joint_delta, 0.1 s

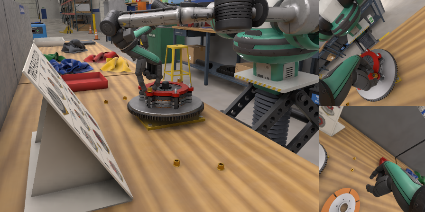R joints 132 85 -119 133 64 -73 61, 451 -292 161, -1 0 -100, 99 -16 -1, 10, tips 15 29 125, 15 64 125, 7 44 75, -10 40 67, -22 39 60. L joints 101 1 -102 39 125 -114 -138, 518 36 119, 0 -1 -100, 100 1 0, 9, tips 15 -30 125, 15 -64 125, 7 -43 74, -10 -40 66, -21 -39 59. Torso joints 229. Base. Camera 796 820 342, -35 -88 -32, -93 37 -1

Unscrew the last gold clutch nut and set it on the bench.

R500499500499500501500501t500500500i500500500m499500500r499500499l500500500 L556435334469569486312499t500501500i500501500m500500500r500500500l500500500 B500500500
